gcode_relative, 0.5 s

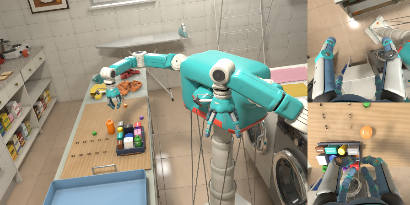R 410 -473 218, -1 1 -100, -97 -24 0, 23, tips 0 -19 123, 17 0 123, 0 17 123, -17 0 123. L 327 321 422, 0 0 -100, 0 -100 0, 126, tips 0 73 123, 73 0 123, 0 -73 123, -73 0 123. Base. Camera 935 913 996, -44 -76 -47, -83 55 -12

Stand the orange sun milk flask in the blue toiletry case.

T1 G91 G1 X36.4 Y-49.7 Z-48.7 A0.3 B0.2 C-0.5 S27.4
T1 M100 (middle) 0.0 -1.1 0.2
